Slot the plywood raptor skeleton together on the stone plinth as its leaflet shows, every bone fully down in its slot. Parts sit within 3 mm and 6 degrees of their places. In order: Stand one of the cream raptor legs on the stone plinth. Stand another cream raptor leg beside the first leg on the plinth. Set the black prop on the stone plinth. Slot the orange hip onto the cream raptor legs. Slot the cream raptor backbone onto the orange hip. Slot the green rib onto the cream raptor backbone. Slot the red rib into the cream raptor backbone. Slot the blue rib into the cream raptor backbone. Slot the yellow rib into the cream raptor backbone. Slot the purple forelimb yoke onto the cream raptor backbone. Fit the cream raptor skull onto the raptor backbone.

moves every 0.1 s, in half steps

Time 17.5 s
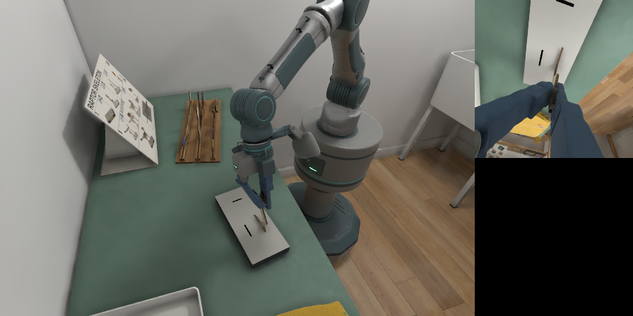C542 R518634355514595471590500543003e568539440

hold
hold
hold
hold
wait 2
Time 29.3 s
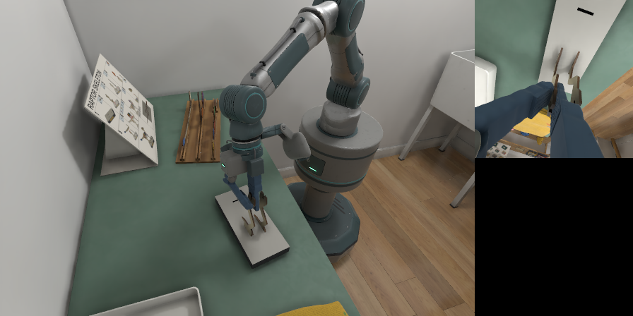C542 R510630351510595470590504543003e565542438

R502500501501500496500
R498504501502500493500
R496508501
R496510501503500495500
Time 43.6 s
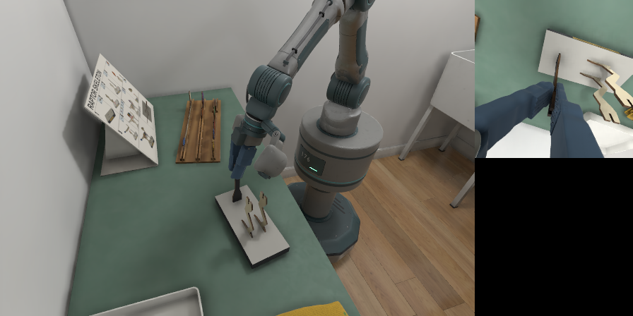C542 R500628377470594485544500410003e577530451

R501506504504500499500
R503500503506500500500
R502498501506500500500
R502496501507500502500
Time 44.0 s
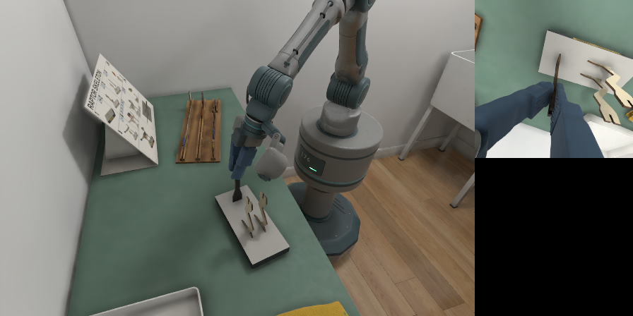C542 R500628377470595488543502410003e577530450

hold
hold
hold
R501496504
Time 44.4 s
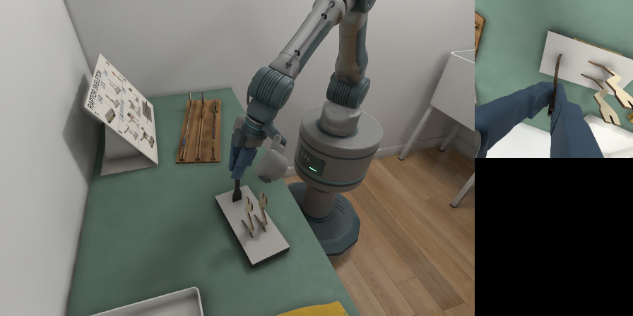C542 R500628377469594490543504410003e577530450

R501494502
R501492502
R501492502
hold
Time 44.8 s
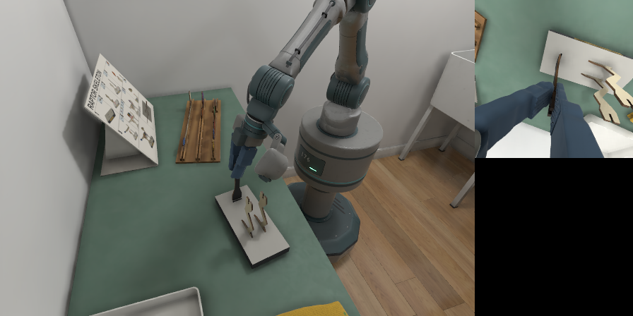C542 R500627377469594490543504410003e578530450

hold
hold
R502500501
R502506501498502501500
R502508501
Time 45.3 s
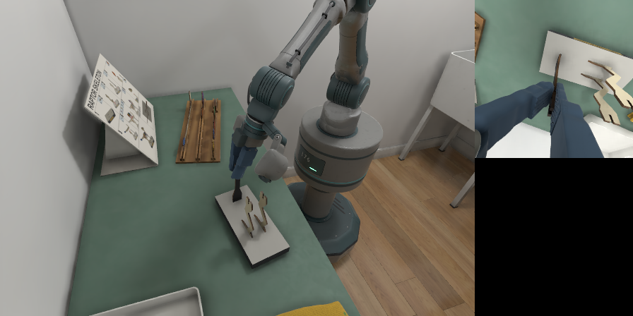C542 R500628377469594489543504410003e578530450

R501504502
R502502499
hold
R503500497
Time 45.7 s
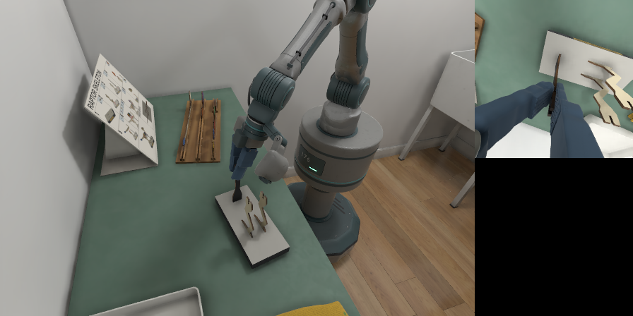C542 R500628377468594490543504410003e577530449

R503500495
hold
R502500499498500499500
R501502504496500499500
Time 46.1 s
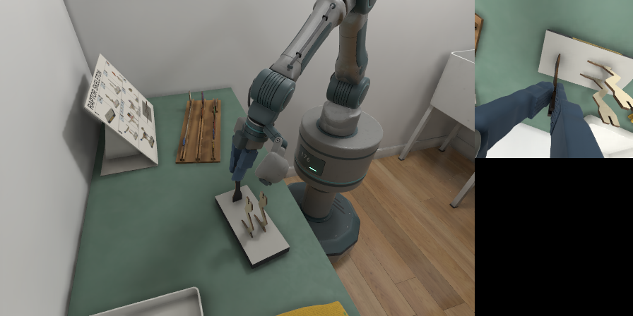C542 R500629376469594490543504410003e577531449

R500506506493500498500
R498506509
R498506507495500497500
R500510506
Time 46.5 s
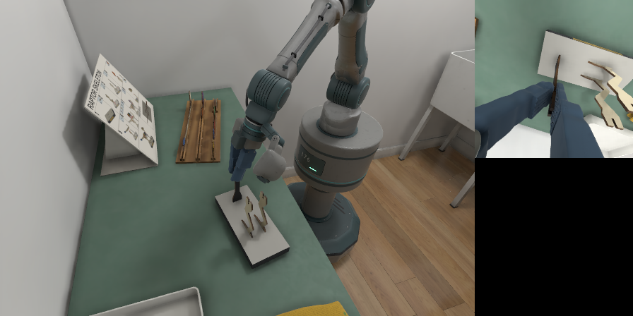C542 R499631377470594486543500410003e577530450

R501514504
R501510502
hold
R501508502
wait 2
R501498502
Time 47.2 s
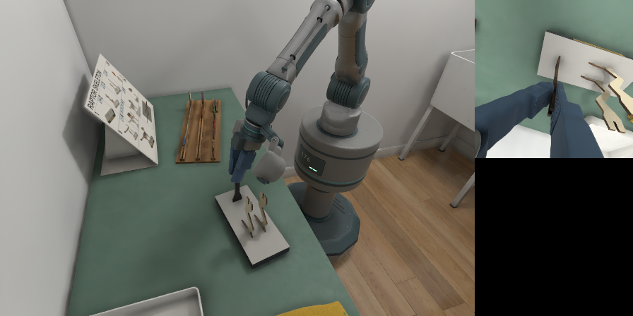C542 R499632377470594486543500410003e576531450

hold
hold
hold
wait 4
R501496502500500500510
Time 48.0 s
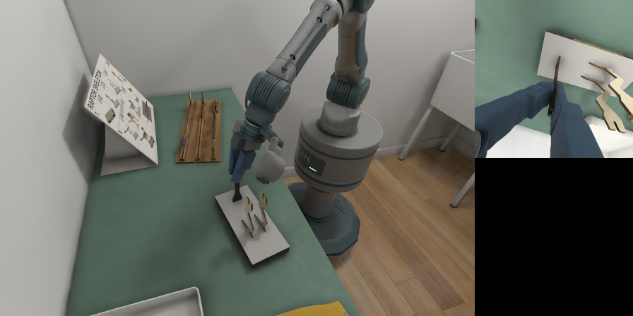C542 R499632377470594486543500410003e576531450

R501496502500500500506
hold
hold
hold
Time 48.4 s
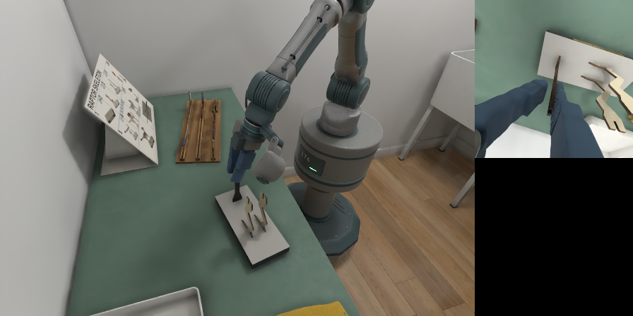C542 R499632377470595486543500410012e576531450

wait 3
R502494501
R504486499
R504462499
R502440501
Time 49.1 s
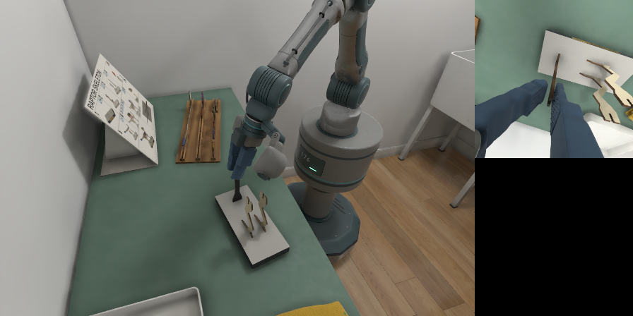C542 R500628377470594486543500410012e577530451

R502428501
R501426504500498500503
R496440516502496499500
R490456534502492499500
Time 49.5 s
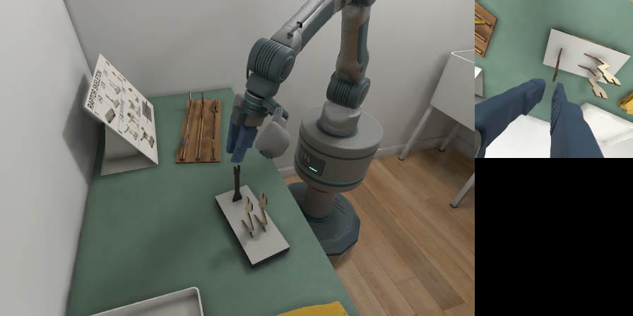C542 R499613379471595486545501411015e580528455

R484476558503488497500
R480492582505484497500
R474506596505480497500
R473516600505478497500
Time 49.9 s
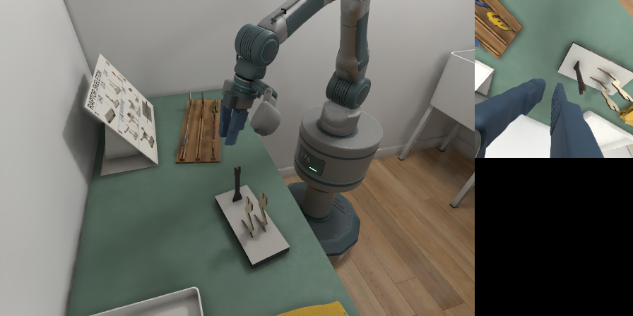C542 R494613396475596485556502417015e581525462

R473522600507476496500
R473526600507474496500
R473526600509472496500
R475526600509472496500
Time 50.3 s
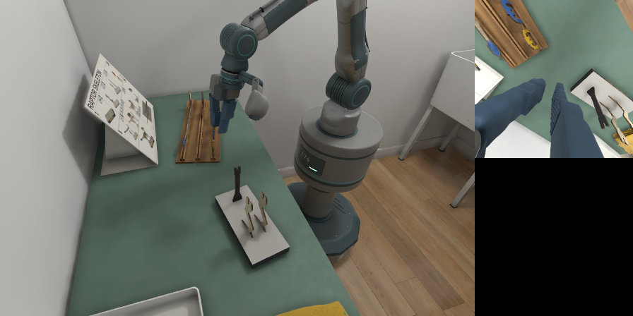C542 R488619417481597486572504430015e580524469

R476528599509472496500
R475528600510470497500
R475526600510470497500
R475528600509470496500
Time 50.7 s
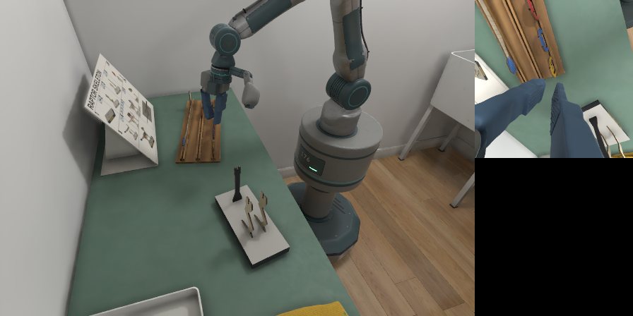C542 R482625438486598488585506448015e575525474

R475528600511470495500
R474528598511470495500
R474526598509472496500
R475528600509472496500
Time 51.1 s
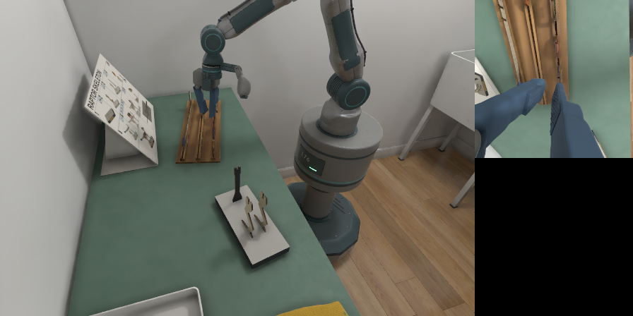C542 R476631459492599491595504469015e568527479

R475528600510472497500
R474528598510474497500
R474526598510474497500
R476528597509476496500
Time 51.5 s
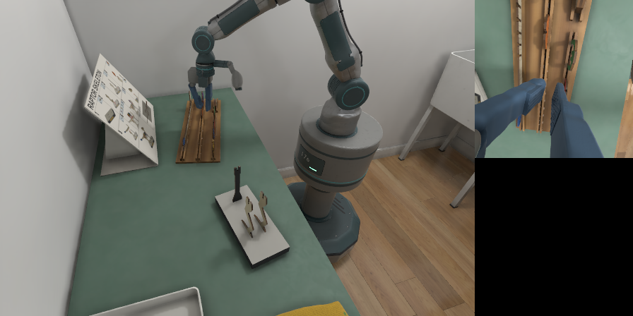C542 R471638480496600495599503489015e559531484

R476528591508480498500
R477530585508482498500
R481526569506486498500
R487524553504490499500
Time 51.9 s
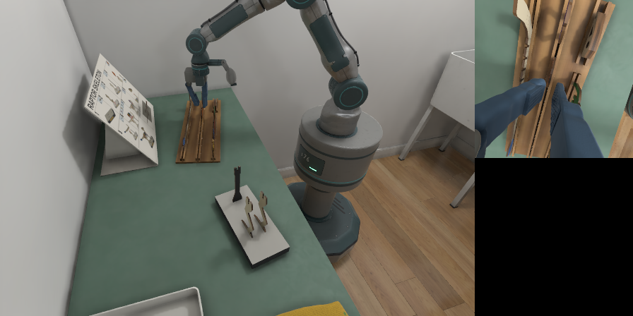C542 R466644497499600498600501501015e551536491

R494518531504494501500
R498514515502496501500
hold
R502500501
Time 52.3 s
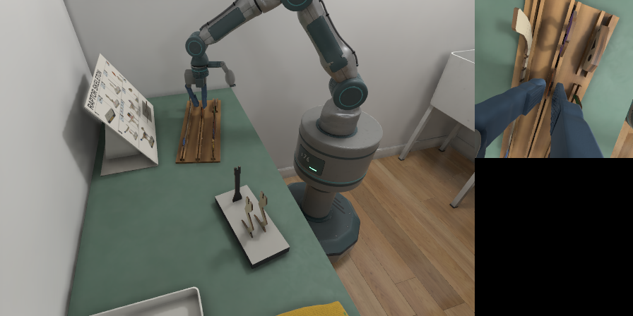C542 R465647500499600499600501504015e549538492

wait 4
R503496497
R503496495
hold
hold
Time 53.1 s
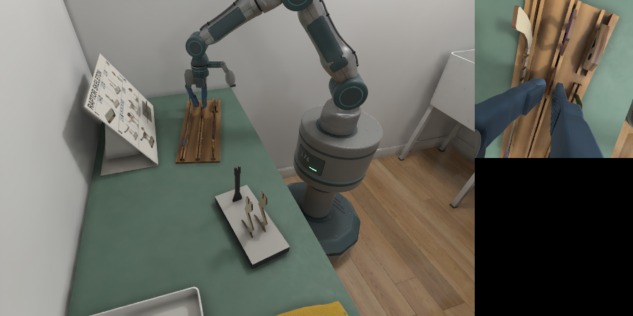C542 R465647500499600500600501504015e549538492

hold
R502502501502500499500
R502508501
R502518499
R500524500
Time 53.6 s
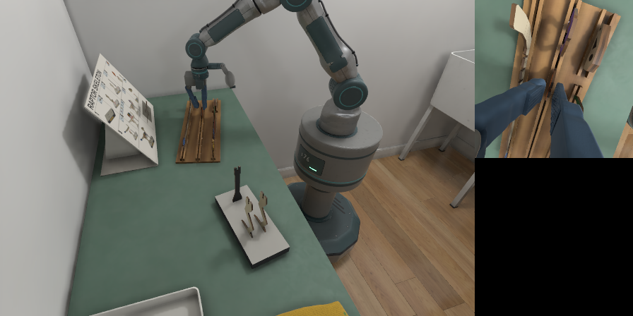C542 R465649500499600500600501504015e548539492

R499526498
R499520498
R500512500
R500506500
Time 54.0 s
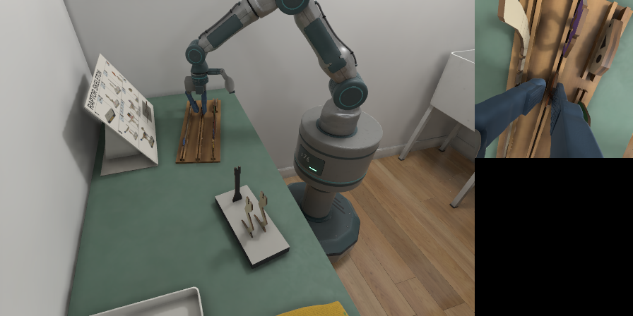C542 R464654500499600500600501504015e546541492

hold
hold
R502498499500500500485
hold
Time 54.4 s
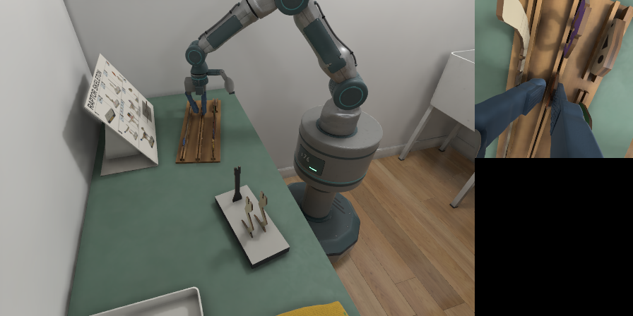C542 R464655500499600500600501504013e545541492

hold
hold
hold
hold
R504486499
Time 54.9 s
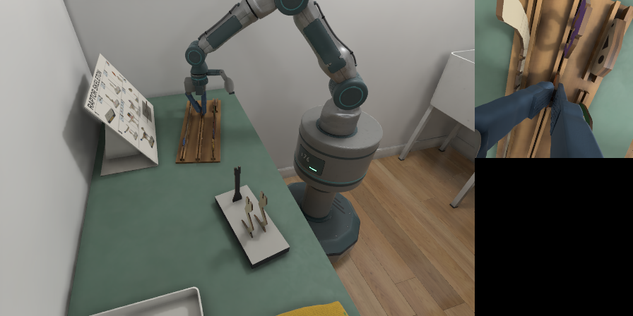C542 R464655500499600500600501504003e545541492

R504474501
R504454499500498500500
R503436497500494500500
R507422480500488500500
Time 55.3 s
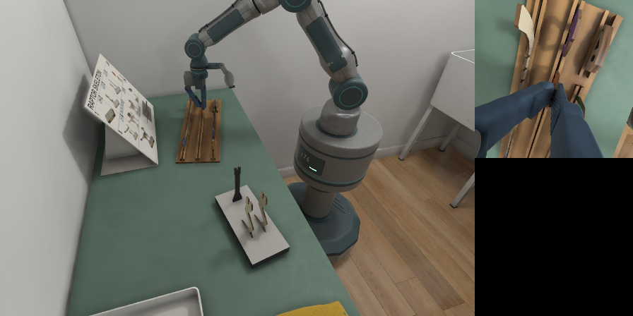C542 R464649500499600500600501505003e549538492

R516422459500482500500
R524430436502474499500
R530442418500470500500
R533456406499468498500
